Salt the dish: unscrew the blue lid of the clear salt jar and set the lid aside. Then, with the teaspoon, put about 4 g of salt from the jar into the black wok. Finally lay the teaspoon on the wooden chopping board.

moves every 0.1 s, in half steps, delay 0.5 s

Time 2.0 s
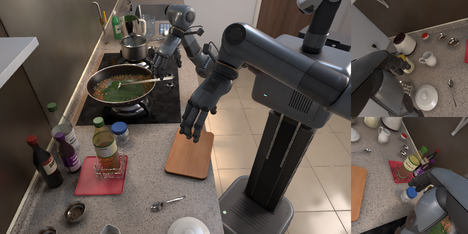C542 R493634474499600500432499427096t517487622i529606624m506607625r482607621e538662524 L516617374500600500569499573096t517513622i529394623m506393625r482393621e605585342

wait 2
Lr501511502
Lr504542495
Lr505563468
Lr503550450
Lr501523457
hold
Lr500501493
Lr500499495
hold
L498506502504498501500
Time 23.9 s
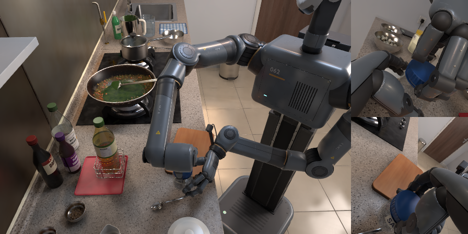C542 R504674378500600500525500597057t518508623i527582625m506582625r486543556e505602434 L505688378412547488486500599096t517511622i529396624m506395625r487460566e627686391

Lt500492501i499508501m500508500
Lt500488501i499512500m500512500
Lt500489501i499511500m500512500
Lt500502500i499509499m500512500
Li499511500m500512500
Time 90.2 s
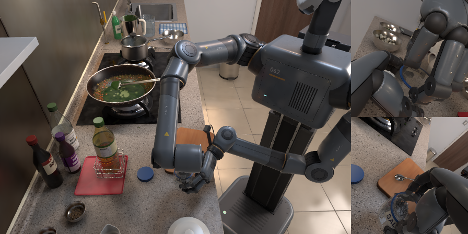C542 R506676379500600500508500600053t517511624i527581625m506579625r487540561e506599433 L505688378412547488487499599061t515494623i527418625m506415625r486457556e627686388

Rr500501498 Lt500501500i500498500m500498500
Lt500501500i500498500m500498500
Lt501504500i501493500m500494500r500501502
Lt501509500i501488500m500490500r500501504
Lt501512500i501485500m500486500r500502509
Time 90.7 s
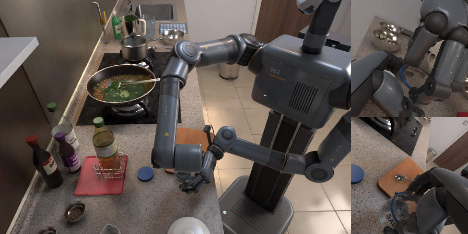C542 R506676379500600500508500600052t516511624i527581625m506579625r487541558e506599433 L505688378412547488487499599066t515497623i527416625m506414625r486457556e627686388

Lt501510499i501490500m500488500r500502507
Lr500501505
Li500497499r500500503
Lr500500503
Rt505537491r500501500
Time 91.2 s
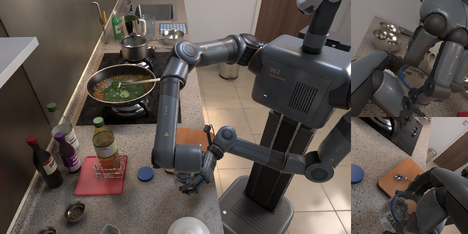C542 R506676379500600500508500600052t516511624i527581625m506579625r487542556e506599433 L505688378412547489487499599092t516508623i528400625m506400625r487459563e627686388

Lr500500502
hold
hold
hold
hold
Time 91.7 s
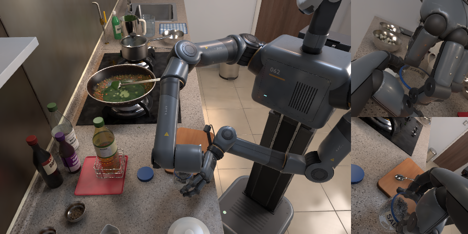C542 R505676379500600500508500600052t516511624i527581625m506579625r486542556e506599433 L506688378412547489487499599096t517512622i529396624m506395625r487460567e627686388

hold
hold
hold
hold
hold
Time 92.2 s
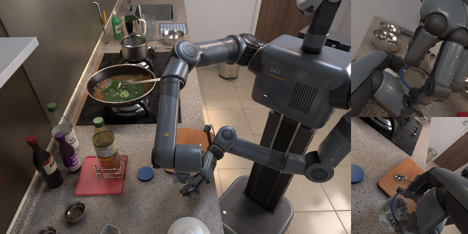C542 R505676379500600500508500600052t517511624i527581625m506579625r486543556e506599433 L506688378412547489487499599096t517512622i529396624m506395625r487460567e627686388

hold
Lr500501500
hold
hold
hold
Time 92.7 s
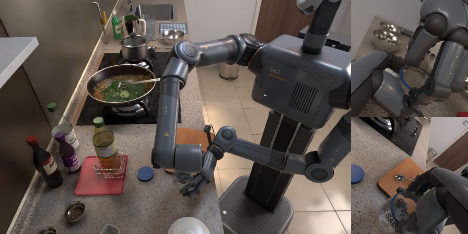C542 R505676379500600500508500600052t517511624i527581625m506579625r486543556e506599433 L506688378412547489487499599096t517512622i529396624m506395625r487460567e627686388

Lr500500499
L500500500r500499499
hold
hold
Lr500500501
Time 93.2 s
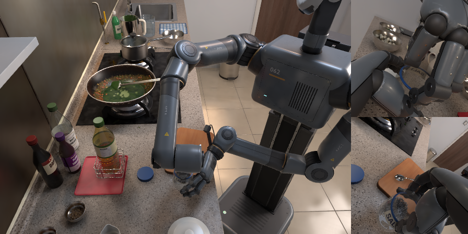C542 R505676379500600500508500600052t517511624i527581625m506579625r486543556e506599433 L506688378412547489487499599096t517512622i529396624m506395625r487460567e627686388

hold
hold
hold
hold
hold
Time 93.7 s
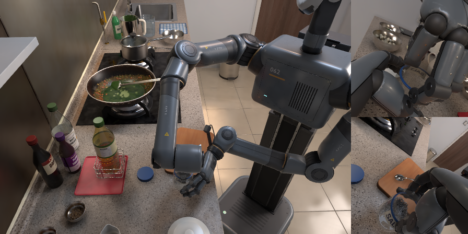C542 R506676379500600500508500600052t517511624i527581625m506579625r486543556e506599433 L505688378412547489487499599096t517512622i529396624m506395625r487460566e627686388

hold
hold
Lr500500501
hold
hold
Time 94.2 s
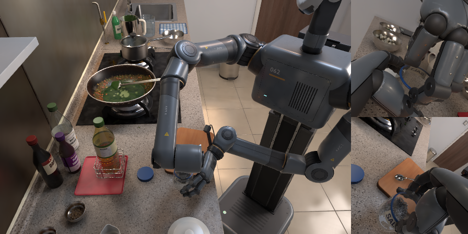C542 R506676379500600500508500600052t517511624i527581625m506579625r486543556e506599433 L506688378412547489487499599096t517512622i529396624m506395625r487460566e627686388

hold
hold
hold
hold
hold
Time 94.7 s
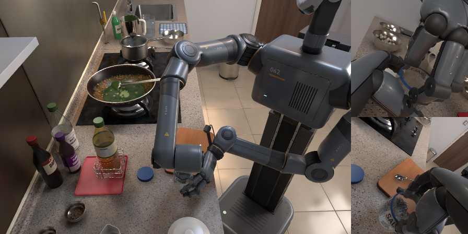C542 R505676379500600500508500600052t517511624i527581625m506579625r486543556e506599433 L506688378412547489487499599096t517512622i529396624m506395625r487460567e627686388

hold
hold
hold
hold
hold
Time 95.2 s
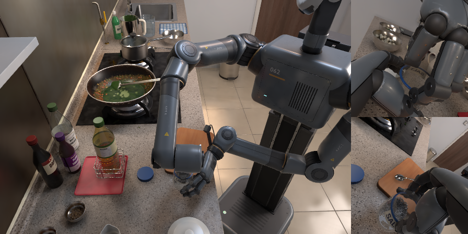C542 R505676379500600500508500600052t517511624i527581625m506579625r486543556e506599433 L506688378412547489487499599096t517512622i529396624m506395625r487460567e627686388

hold
hold
Rt502538491m500481494 L504500501
L525498503
L550496505
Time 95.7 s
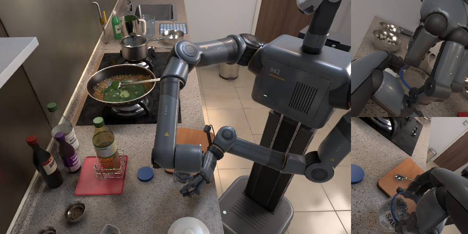C542 R506676379500600500508500600052t517511624i527581625m506579625r486543556e506599433 L506688378412547489487499599096t517512622i529396624m506395625r487460567e627686388

L574494504500498500500r500500499
R501498504500498502500 L585490496498494500500
R494500511500492502500 L568480464498486500500e548506495
R488500521500486500500t505537491 L544472432500476500500e517500491
R480502532500480498500 L528470415500472500500t500499500
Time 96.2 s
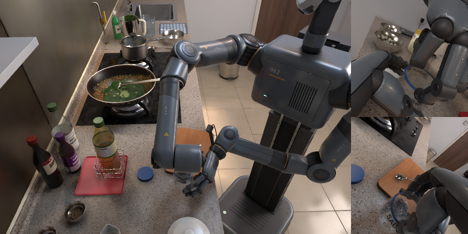C542 R505676379500600500508500600052t516511624i527580625m506579625r486543556e506599433 L511688379412547489487499599096t517512622i529396624m506395625r487460567e632687388

R474502542500474500500 L524470412500472500500
R471500550500468500500 L522470416500472500500
R470498557500466500500 L522470424500474500500
R469498559500464500500 L517478442500480500500e484496489
R468500557500464500500 L510486459500486500500
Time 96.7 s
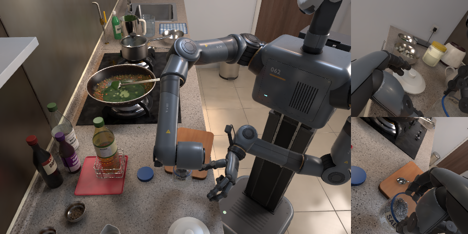C542 R502676384500600500496500600052t516511624i527580625m506579625r486543556e504597436 L528682364416547473470500595096t517511622i529396624m506395625r487460566e642688387

R468502555502464500500 L504492479500492500500
R468502557502464500500
R467500559502462500500
R468498557500464500500
R470500557500464500500
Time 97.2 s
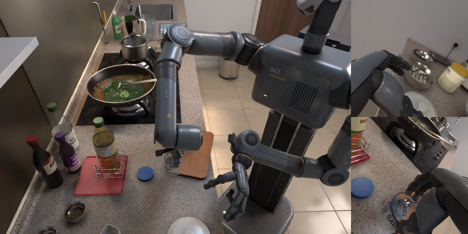C542 R495676398500600499466500594052t516511624i527580625m506579625r486543556e499591451 L532676347422547459453500588096t517511622i529396624m506395625r487460566e639688385

R468502557500464500500e506484572
R468500557500464500500t505538491
R468500557502464500500
R468500557500462500500
R468500557500464500500
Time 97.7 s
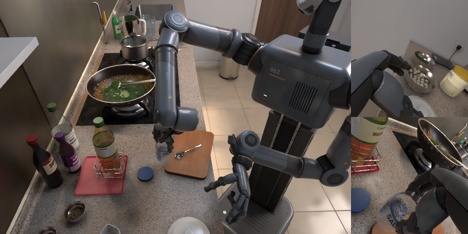C542 R485677415500600500433500574052t516511624i527580625m506579625r486543556e498587470 L532676347423547458452500588096t517511622i529396624m506395625r487460566e638687385

R468500557500464500500
R468502557500464500500
R470502557500464500500
R466502556500464500500 L502500500
R455502552500462500500
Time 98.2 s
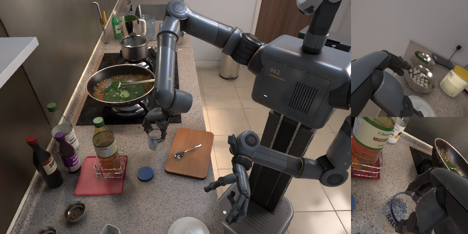C542 R477677429500600500413500550052t517511624i527581625m506579625r486543556e502586493 L532676347423547458452500588096t517511622i529396624m506395625r487460566e638688385

R441504542500464502500
R420508528500466502500
R403510513500468500500
R394510502500472500500
R397514496500474500500
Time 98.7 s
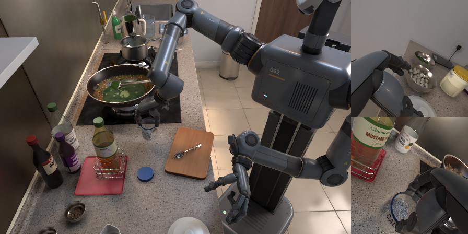C542 R465678445500600500401500513052t517511624i527580625m506579625r486543556e514593518 L532675347422547458452500588096t517511622i529396624m506395625r487460566e638688385

R416524496500480500500
R440534497498486502500
R471538497
R493536497498498500500
R502522498
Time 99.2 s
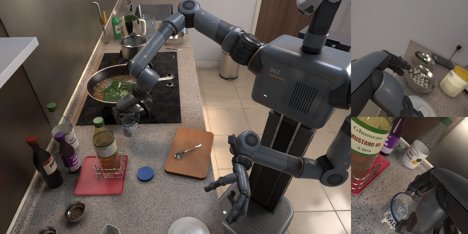C542 R439682447500600500401500486052t517511624i527581625m506579625r486543556e512593515 L532676347423547458452500588096t517511622i529396624m506395625r487460566e638688385

hold
R502498498
hold
hold
hold
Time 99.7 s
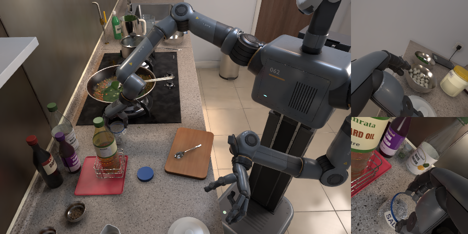C542 R433690447499600500402499481052t517511624i527580625m506579625r486543556e506593508 L532676347423547458452500588096t517511622i529396624m506395625r487460566e638688385

hold
hold
hold
hold
hold
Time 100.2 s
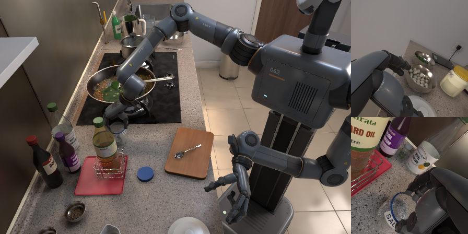C542 R433690447499600499402499482052t517511624i527580625m506579625r486543556e506593508 L532676347423547458452500588096t517511622i529396624m506395625r487460566e638688385

hold
hold
hold
hold
hold
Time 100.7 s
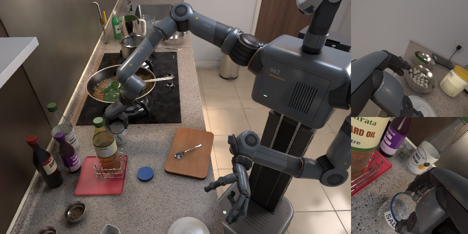C542 R433690447499600499402499482052t517511624i527580625m506579625r486543556e506593508 L532676347423547458452500588096t517511622i529396624m506395625r487460566e638688385

hold
hold
hold
hold
hold
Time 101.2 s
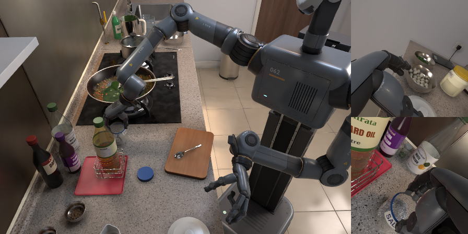C542 R433690447499600499402499482052t517511624i527580625m506579625r486543556e506593508 L532676347423547458452500588096t517511622i529396624m506395625r487460566e638688385

hold
R502504500
R502508500
R500510500
R500510500
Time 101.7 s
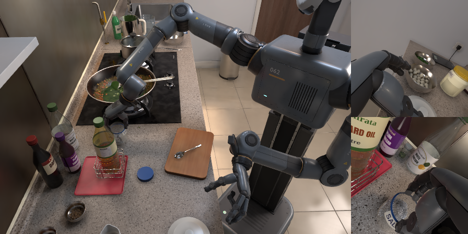C542 R433690447499600499402499482052t517511624i527580625m506579625r486543556e506593508 L532676347423547458452500588096t517511622i529396624m506395625r487460566e638688385

R502510500
R500500500
hold
R500500500
hold
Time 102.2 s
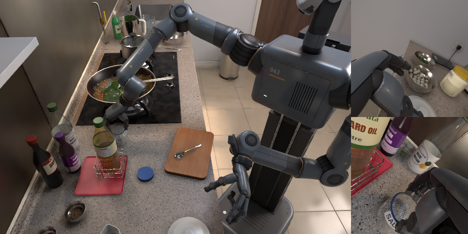C542 R433692447499600499402499482052t517511624i527580625m506579625r486543556e505594507 L532676347423547458452500588096t517511622i529396624m506395625r487460566e638688385

hold
hold
hold
hold
hold
